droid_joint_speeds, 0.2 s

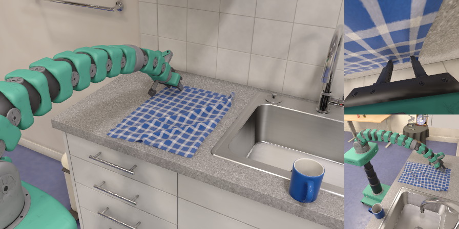R joints -11 30 5 4 -1 9 2, 955 56 18, 70 1 -71, -1 100 0, 48. Torso joints 437. Camera -257 -625 713, 74 43 -51, 49 -87 -1

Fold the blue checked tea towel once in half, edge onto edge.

[0.04, -0.01, -0.01, 0.01, 0.02, -0.01, -0.04, 0.66, 0.000]
